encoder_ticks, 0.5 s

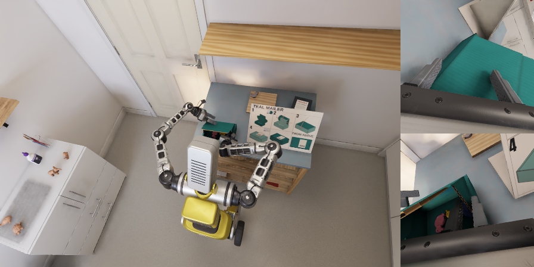R joints 96 20 -107 121 -148 89 122, 480 -32 113, 83 0 -56, -13 -97 -19, 18. L joints 85 37 -91 63 -38 66 -36, 566 106 119, 0 -82 -57, -74 -38 55, 92. Torso joints 332. Base. Camera -209 -257 1506, 41 27 -87, 27 -95 -17
3137,2280,832,3421,366,3066,3436,18,3016,2467,1016,2762,1618,2798,1633,92,332,0,0,2048

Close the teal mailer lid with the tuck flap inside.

3160,2281,840,3460,396,3092,3409,18,3017,2467,1016,2761,1617,2799,1632,92,332,0,0,2048
